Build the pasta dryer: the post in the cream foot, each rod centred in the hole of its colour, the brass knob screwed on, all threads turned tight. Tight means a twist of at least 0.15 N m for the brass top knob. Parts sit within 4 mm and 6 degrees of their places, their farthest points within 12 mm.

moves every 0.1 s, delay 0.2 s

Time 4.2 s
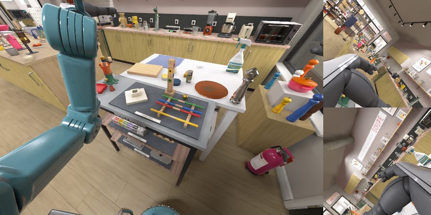C543 R588519308411483543545492589096t515488623i521606624m504606625e617590224 L449504362527495596596500473096t515512623i521394624m504394625e434574304

hold
R500498500 L500498500e505500499
R500494499e500495500 L500494499e515500497
R500488499e500489499 L500488499e522496494
R500483499e499483498 L500483499e523491491
R500478499e499478498 L500478499e523485490
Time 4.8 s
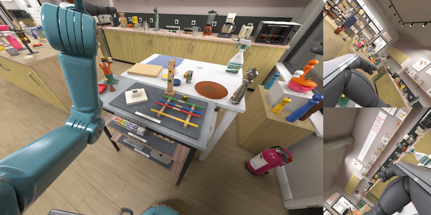C543 R588518308411483543545492589096t515488623i521606624m504606625e617590224 L449503362527495596596500473096t515512623i521394624m504394625e439575304

R500474499e501475499 L500475499e523480491
R500472500e503472499 L500472499e522476493
R500474500e503473499 L500473500e518476493
R500477500e501476498 L500476500e514478492
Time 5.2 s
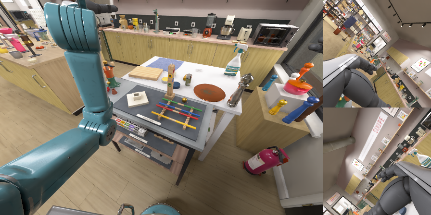C543 R588517311411483543545492589096t515488623i521606624m504606625e618589227 L449502365527495596596500473096t515512623i521394624m504394625e449576304

R500478500e500477498 L500478500e512480492
R500479500e499478498 L500480500e510481492
R500479500e499478498 L500480500e510480492
R500479501e500477498 L500478500e511479492
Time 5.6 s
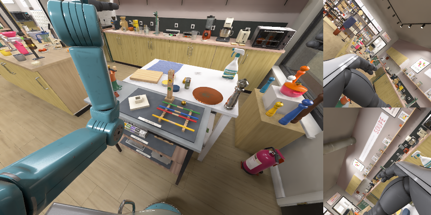C543 R589517314411483543545492589096t515488623i521606624m504606625e618588229 L450501368527495596596500473096t515512623i521394624m504394625e454576303

R500478501e500476498 L500477501e511477493
R500478500e500476498 L500477501e510477493
R500477500e500477498 L500478500e510478493
R500478500e500477498 L500479500e510478493
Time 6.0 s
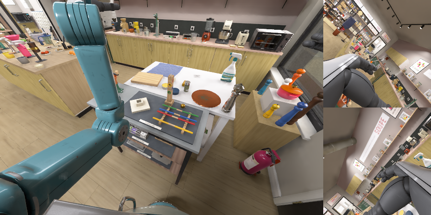C543 R589517316411483543545492589096t515488623i521606624m504606625e619587231 L450502370527495596596500473096t515512623i521394624m504394625e459576303

R500479500e500478498 L500479500e510478493
R500479501e500477498 L500479501e510477494
R500479501e500477498 L500479501e511477493
R500479500e500477498 L500479501e511477493
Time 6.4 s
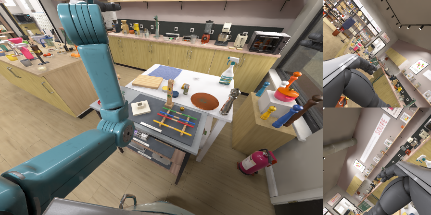C543 R589517318411483543545492589096t515488623i521606624m504606625e619587232 L450502372527495596596500473096t515512623i521394624m504394625e464576302

R500479500e500477498 L500479500e512477493
R500480501e500478498 L500480500e513477492
R500483501e498480497 L500483500e514479490
R500489500e498485496 L501488501e514484490
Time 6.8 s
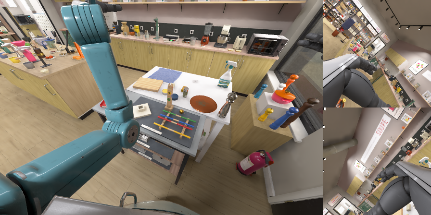C543 R589518320411483543545492589096t515488623i521606624m504606625e619587233 L450502374527495596596500473096t515512623i521394624m504394625e469575300

R500494500e499492497 Le514490492
hold
hold
hold
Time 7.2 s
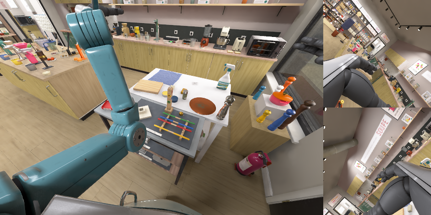C543 R589520321411483543545492589096t515488623i521606624m504606625e619588232 L451505375527495596596500473096t515512623i521394624m504394625e474576298

hold
hold
B501500501
B509501508
B523504520
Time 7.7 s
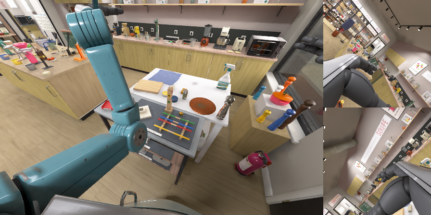C543 R590519321411483543545492589096t515488623i521606624m504606625e619587233 L451504375527495596596500473096t515512623i521394624m504394625e474576298

R500501504 B538506533
B549508543
B555510549
B556510550
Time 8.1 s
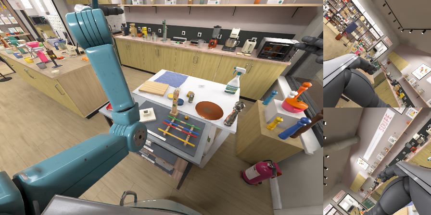C543 R590519321411483543545492589096t515488623i521606624m504606625e619587233 L451504375527495596596500473096t515512623i521394624m504394625e474576298

L498499498 B552509547
B544508540
B533506530
B518503517
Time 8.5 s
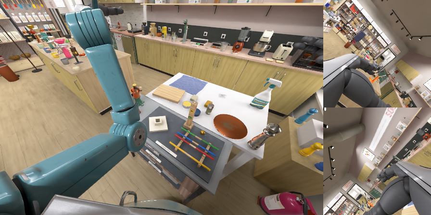C543 R590520321411483543545492589096t515488623i521606624m504606625e619587232 L451504375527495596596500473096t515512623i521394624m504394625e474575297

hold
hold
hold
hold
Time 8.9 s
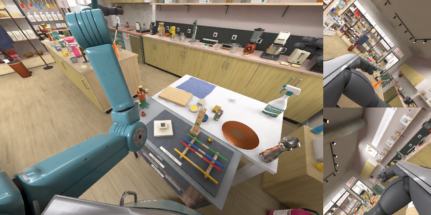C543 R590519321411483543545492589096t515488623i521606624m504606625e619587232 L451504375527495596596500473096t515512623i521394624m504394625e474575298

hold
hold
hold
hold
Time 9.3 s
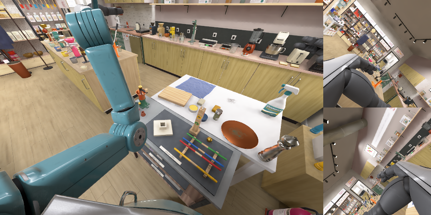C543 R590519321411483543545492589096t515488623i521606624m504606625e619587232 L451504375527495596596500473096t515512623i521394624m504394625e474575297

hold
Ri501500500m501500500
Ri502500500
Rm502500500
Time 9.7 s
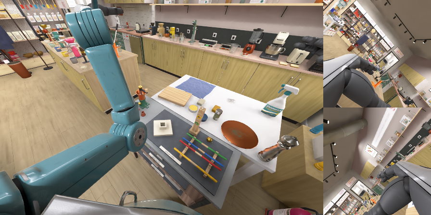C543 R590519321411483543545492589096t515488623i522605624m504606625e619587232 L451504375527495596596500473096t515512623i521394624m504394625e474575298

hold
hold
Ri501500500
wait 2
R499499500500499501500
R495495500501497505500
R490490500502493510500e499500505
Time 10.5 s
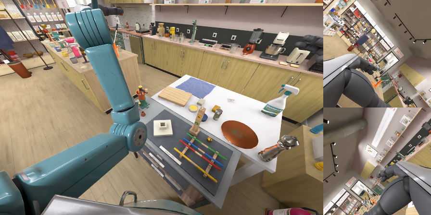C543 R590519321411483543545492589096t515488623i524605624m506606625e619587233 L451504375527495596596500473096t515512623i521394624m504394625e474575298

R485484500502489515500e499499508
R483479500502486521500e499499512
R482474500502482527500e497500516
R483471501500478532500e496500518
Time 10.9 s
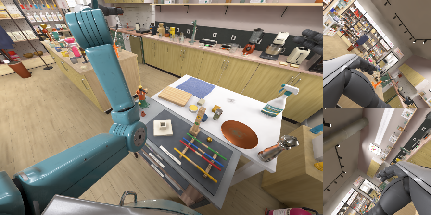C543 R585514320411467532535497594096t515488623i524605624m506606625e618588236 L451504375527495596596500473096t515512623i521394624m504394625e474576298

R485470504498475537500e495498521
R489471508494473541500e495498523
R493475515489471545500e495496525
R495481525485470547500e495494527
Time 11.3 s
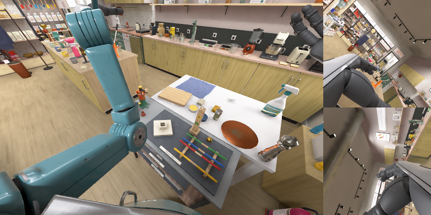C543 R579500320431428506502507600096t515488623i524605624m506606625e616587245 L451504375527495596596500473096t515512623i521394624m504394625e474576298

R495492536479469548500
R490505547473469548500
R482520556467471546500e494486528
R473537560461473543500
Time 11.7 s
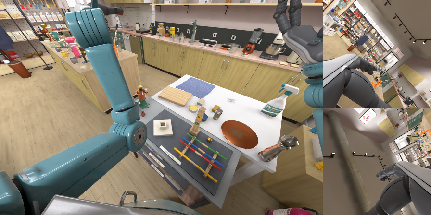C543 R579493332489401510451514586096t515488623i524605624m506606625e613584257 L451504375527495596596500473096t515512623i521394624m504394625e474575298

R462554560456476539500
R453569553452480535500e494479526
R447582541449485529500e495477525
R449591525447490522500e496476522
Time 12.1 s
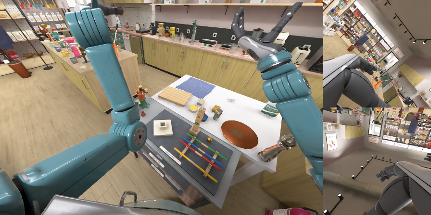C543 R570507355528423558418513556096t515488623i524605624m506606625e610579265 L451504375527495596596500473096t515512623i521394624m504394625e474575298

R460593510447495520500e497476519
R479583498450501524500e500477513
R495568491455507527500e503480508
R503554487461512527500e505482505
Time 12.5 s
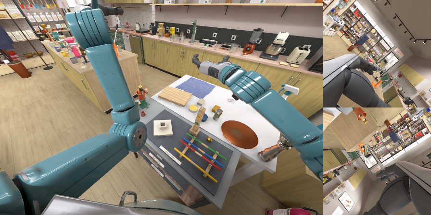C543 R550546369533494594407512533096t515488623i524605624m506606625e608571275 L451504375527495596596500473096t515512623i521394624m504394625e474575298

R505544484465514525500e504484504
R505535483469515521500e503487503
R505527483474515517500e503488502
R504521484479513513500e502490502
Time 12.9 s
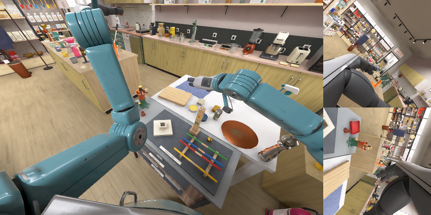C543 R550575362535563569411498546096t515488623i524605624m506606625e610562277 L451504375527495596596500473096t515512623i521394624m504394625e474575298

R503515486484511510500e502492501
R502511490488508507500e501495501
R501506494492505504500e500497501
R501503497e499499501
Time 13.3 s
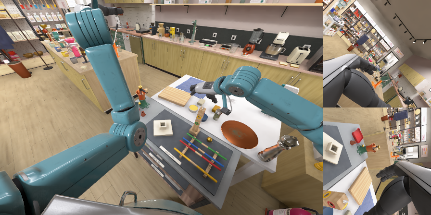C543 R551584355532585542421499562096t515488623i524605624m506606625e610559278 L451504375527495596596500473096t515512623i521394624m504394625e474575298

Re500499500
R500500500
hold
hold
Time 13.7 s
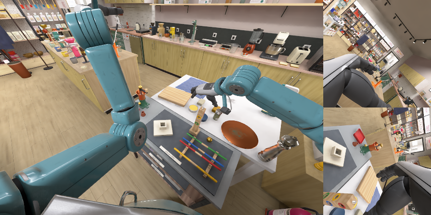C543 R552585353531588537423500564096t515488623i524605624m506606625e610559278 L451504375527495596596500473096t515512623i521394624m504394625e474576298

R501508502t500504501i500492501m500496500
R503517504t500509501i500487501m500490500
R504522504t500511501i500486501m500488500
R505522505t500513500i500488500m500488500
R505523504t500512500i500489500m500488500
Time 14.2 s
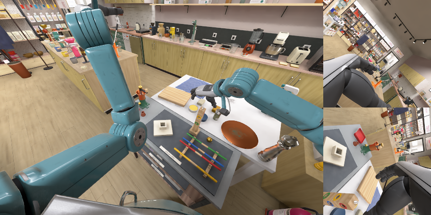C543 R552588354531588537423500564093t515492624i524598626m506602625e611560277 L451504375527495596596500473096t515512623i521394624m504394625e474576298

R505523504t500512500i500489500m500488500
R504523505t500506500i500496500m500489500
R505522506t500505500i500496500m500495500
R505519506t500504500m500496500
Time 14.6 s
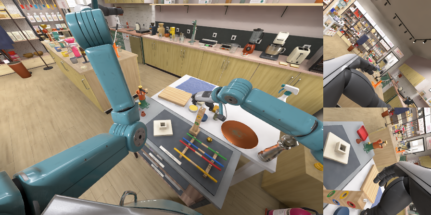C543 R554599356531588537423500564060t515508624i524582626m506585625e610565275 L451504375527495596596500473096t515512623i521394624m504394625e474576298

R504516505t500504500i500495500m500495500
R504514505t500504500i500495500
R504512504t500504500i500495500m500495500
R502507503501501500500t500504500i500494500m500495500
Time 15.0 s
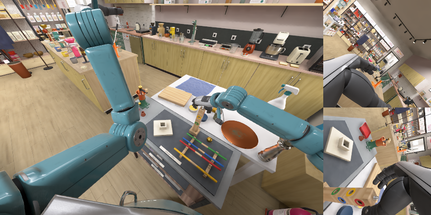C543 R556606358531588537423500564052t515512624i524579626m506580625e610568275 L451504375527495596596500473096t515512623i521394624m504394625e474576298

R501503501t500504500i500494500m500495500
Rt500504500i500494500m500495500
R500500500t500504500i500494500m500495500
Rt500504500i500494500m500495500
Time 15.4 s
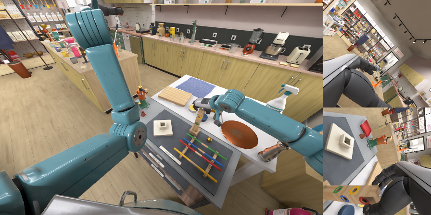C543 R557609360531587537424500565041t515517624i524572626m506573625e609569274 L451504375527495596596500473096t515512623i521394624m504394625e474576298

Rt500504500i500494500m500495500
Rt500505500i500494500m500495500
Rt500505500m500495500
Rt499500500i500499500m500495500
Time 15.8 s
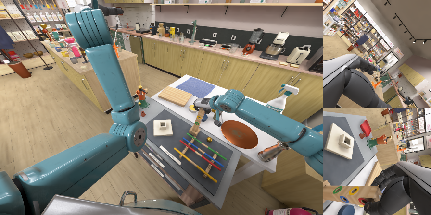C543 R557609360531587538424500565030t515521624i524565626m506567625e609569274 L451504375527495596596500473096t515512623i521394624m504394625e474576298

Rt500507499i499494499m500497499
R500500500t502523494i498487496m500491496
Rt504537487i497481493m500486493
Rt504540484i497480492m499484492
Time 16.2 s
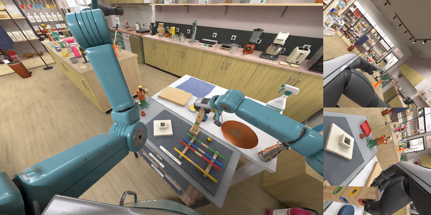C543 R557609360531587538424500565027t515521625i524563626m506563626e609569274 L451504375527495596596500473096t515512623i521394624m504394625e474576298

Rt504540483i496478491m499482491
Rt504540484
R500498500
R500491500
R500482500
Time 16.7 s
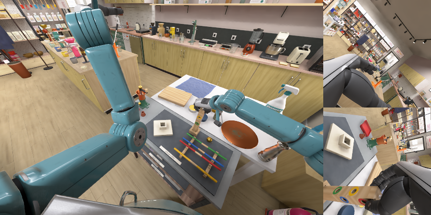C543 R557609360531587538424499565024t515524625i525562626m508563625e609569274 L451504375527495596596500473096t515512623i521394624m504394625e474576298

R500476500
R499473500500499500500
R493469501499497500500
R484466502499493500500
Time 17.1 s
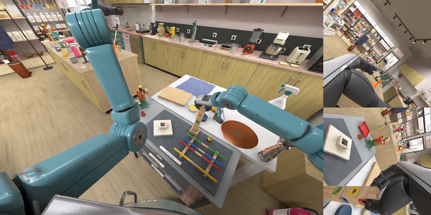C543 R557602360531587538424499565024t515524625i525562626m508563625e610566275 L451504375527495596596500473096t515512623i521394624m504394625e474576298

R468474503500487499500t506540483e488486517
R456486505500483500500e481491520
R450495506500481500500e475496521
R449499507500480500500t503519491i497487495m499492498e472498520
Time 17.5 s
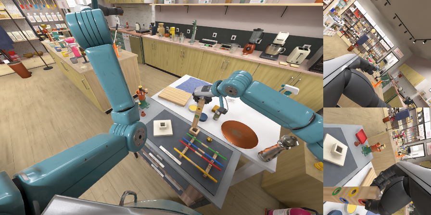C543 R547590361526587541416500554009t515533622i524556624m507557623e605560282 L451504375527495596596500473096t515512623i521394624m504394625e474575298

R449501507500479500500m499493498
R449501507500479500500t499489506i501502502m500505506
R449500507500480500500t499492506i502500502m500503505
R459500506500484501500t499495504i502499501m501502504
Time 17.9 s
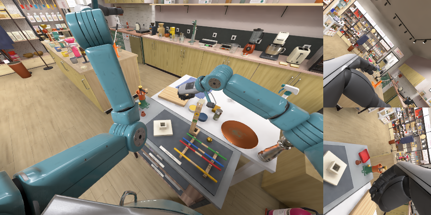C543 R526590364514587547404501527000t516546619i522552624m506549620e592560290 L451504375527495596596500473096t515512623i521394624m504394625e474576298

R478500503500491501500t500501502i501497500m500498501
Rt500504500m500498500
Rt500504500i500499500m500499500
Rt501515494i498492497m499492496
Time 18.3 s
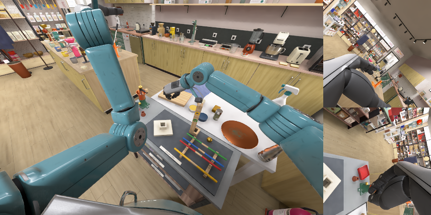C543 R512590366504588548400500509000t515540624i524551625m506551625e584559294 L451504375527495596596500473096t515512623i521394624m504394625e474576298

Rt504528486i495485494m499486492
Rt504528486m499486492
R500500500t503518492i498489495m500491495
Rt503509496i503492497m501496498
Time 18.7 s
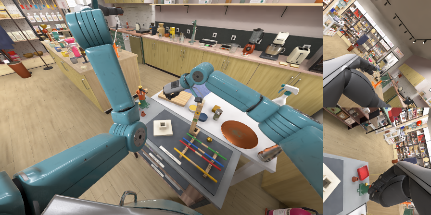C543 R512590366504587548400500509000t515544623i523550625m505549624e584559294 L451504375527495596596500473096t515512623i521394624m504394625e474576298

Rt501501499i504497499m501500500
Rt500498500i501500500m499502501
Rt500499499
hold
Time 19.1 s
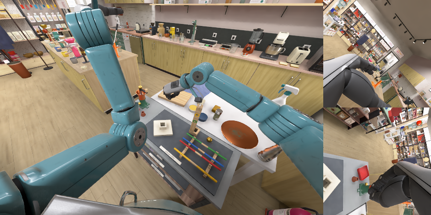C543 R512590366504587548400500509000t515543623i524550625m506549625e584559294 L451504375527495596596500473096t515512623i521394624m504394625e474576298

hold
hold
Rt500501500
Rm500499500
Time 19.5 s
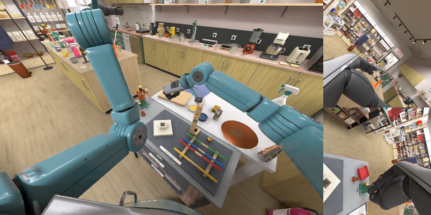C543 R512590366504587548400500509000t515542623i524551626m505550625e584559294 L451504375527495596596500473096t515512623i521394624m504394625e474576298

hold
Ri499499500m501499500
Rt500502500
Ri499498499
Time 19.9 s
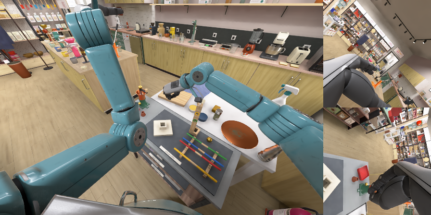C543 R512590366504587548400500509000t515542623i524551626m505549625e584559294 L451504375527495596596500473096t515512623i521394624m504394625e474576298

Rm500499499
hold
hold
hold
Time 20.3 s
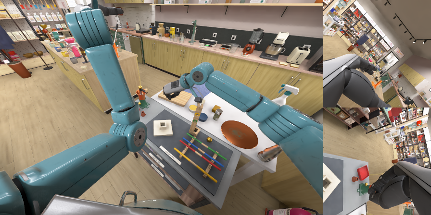C543 R512590366504587548400500509000t515542623i524550625m506550625e584559294 L451504375527495596596500473096t515512623i521394624m504394625e474576298

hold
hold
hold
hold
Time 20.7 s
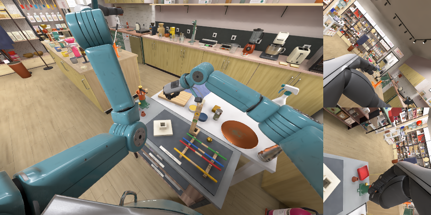C543 R512590366504587548400500509000t515542623i524551625m506550625e584559294 L451504375527495596596500473096t515512623i521394624m504394625e474576298

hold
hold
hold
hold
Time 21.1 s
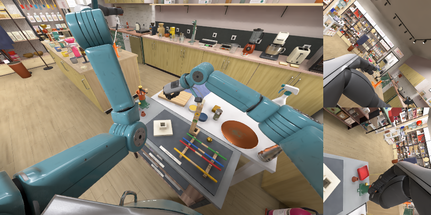C543 R512590366504587548400500509000t515542623i524551625m506550625e584559294 L451504375527495596596500473096t515512623i521394624m504394625e474576298

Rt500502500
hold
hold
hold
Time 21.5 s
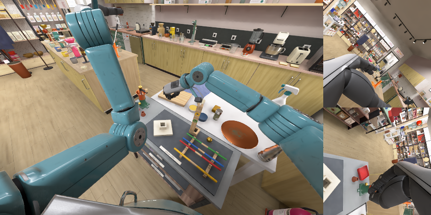C543 R512590366504587548400500509000t515542624i524551625m506550625e584559294 L451504375527495596596500473096t515512623i521394624m504394625e474576298

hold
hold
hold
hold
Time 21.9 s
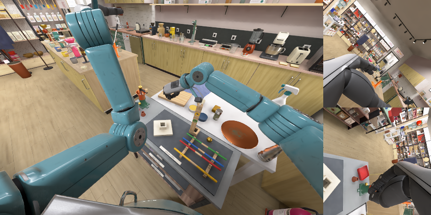C543 R512590366504587548400500509000t515542624i524551625m506550625e584559294 L451504375527495596596500473096t515512623i521394624m504394625e474576298

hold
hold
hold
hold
